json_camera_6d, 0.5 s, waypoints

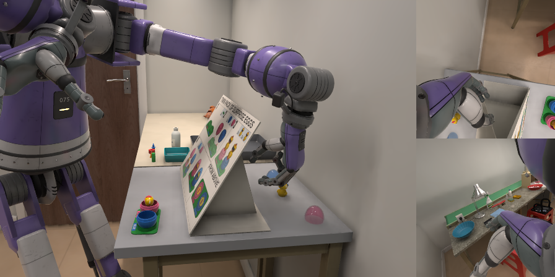R -188 -23 369, 53 79 -30, -68 19 -71, 96, tips 15 -12 123, 21 106 124, 4 106 125, -13 107 122. L 119 71 725, -63 43 64, -47 -87 13, 36, tips 15 -21 124, 24 -73 125, 6 -72 126, -10 -40 66. Base. Camera 408, 1 -96 -27
{"right": {"position": [-0.188, -0.023, 0.369], "rotation": [0.500, -0.582, -0.641, -0.681, 0.192, -0.706], "gripper": 0.096, "thumb": [0.015, -0.012, 0.123], "index": [0.021, 0.106, 0.124], "middle": [0.004, 0.106, 0.125], "ring": [-0.013, 0.107, 0.122]}, "left": {"position": [0.119, 0.071, 0.725], "rotation": [-0.617, 0.216, -0.757, -0.467, -0.875, 0.131], "gripper": 0.036, "thumb": [0.015, -0.021, 0.124], "index": [0.024, -0.073, 0.125], "middle": [0.006, -0.072, 0.126], "ring": [-0.010, -0.040, 0.066]}, "base": [0.000, 0.000, 0.000]}

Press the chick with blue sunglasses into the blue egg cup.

{"right": {"position": [-0.188, -0.024, 0.369], "rotation": [0.500, -0.582, -0.641, -0.682, 0.192, -0.706], "gripper": 0.096, "thumb": [0.015, -0.012, 0.123], "index": [0.021, 0.106, 0.124], "middle": [0.004, 0.106, 0.125], "ring": [-0.013, 0.107, 0.122]}, "left": {"position": [0.149, 0.058, 0.774], "rotation": [-0.899, -0.200, -0.389, -0.085, -0.793, 0.603], "gripper": 0.036, "thumb": [0.015, -0.022, 0.124], "index": [0.024, -0.072, 0.125], "middle": [0.006, -0.072, 0.126], "ring": [-0.010, -0.040, 0.066]}, "base": [-0.001, 0.000, 0.000]}
